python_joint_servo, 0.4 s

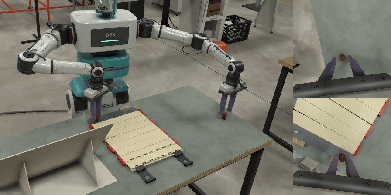R joints 85 40 -99 124 -100 82 -126, 346 -132 36, 0 0 -100, 52 -86 0, 25. L joints 77 59 -79 57 85 -86 8, 518 531 49, 0 0 -100, 19 -98 0, 51. Torso joints 392. Base. Camera 1732 -557 1006, -77 39 -50, 41 91 8
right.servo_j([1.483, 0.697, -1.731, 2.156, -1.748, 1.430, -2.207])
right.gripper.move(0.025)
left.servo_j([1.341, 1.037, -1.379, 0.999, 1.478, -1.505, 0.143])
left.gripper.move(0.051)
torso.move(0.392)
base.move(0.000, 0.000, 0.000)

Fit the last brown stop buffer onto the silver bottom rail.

right.servo_j([1.480, 0.696, -1.733, 2.156, -1.752, 1.427, -2.206])
right.gripper.move(0.013)
left.servo_j([1.281, 1.015, -1.377, 0.967, 1.478, -1.442, 0.131])
